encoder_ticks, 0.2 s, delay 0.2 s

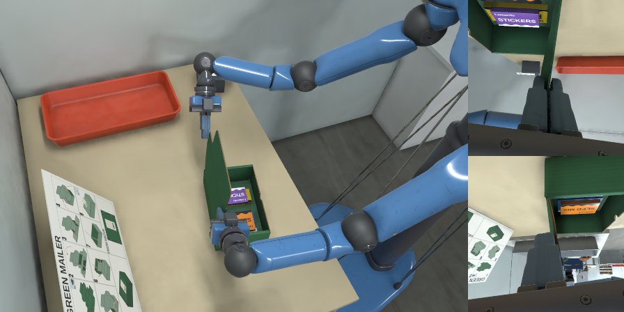R joints 11 45 52 49 -101 -101, 679 -160 965, 4 75 -66, -99 -8 -14, 0. L joints 10 37 63 59 -100 -93, 652 129 969, 7 -84 -53, 99 0 12, 7. Torso joints 677. Base. Camera 770 683 1996, -14 -58 -80, -99 11 8
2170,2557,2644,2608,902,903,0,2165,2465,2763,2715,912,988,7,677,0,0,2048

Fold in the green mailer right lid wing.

2158,2459,2811,2621,864,966,0,2165,2466,2758,2715,914,985,0,677,0,0,2048
